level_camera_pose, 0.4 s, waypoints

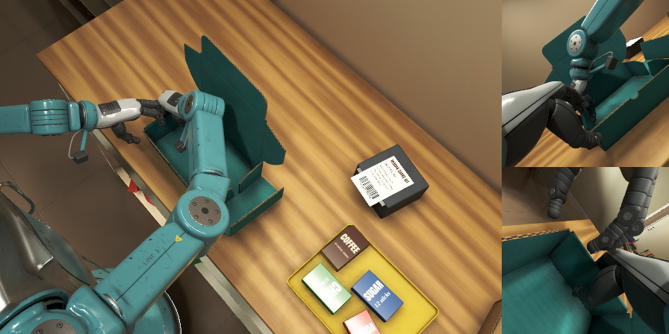R -195 1055 632, 2 99 17, -75 -10 66, 2, tips 19 32 124, 22 50 126, 6 49 123. L -249 983 559, 36 93 7, -79 34 -51, 55, tips 15 -12 124, 21 -81 125, 4 -82 125. Base. Camera 1858, -1 90 43, 100 2 0
R451764408502599517425490566002t500500500i500500500m500500500 L438746390536593507421534449055t500500500i500500500m500500500 B500500500

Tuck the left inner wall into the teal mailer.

R452765408502599517424490564000t494530487i498481490m499491495 L437746391542589484414533461055i500499500
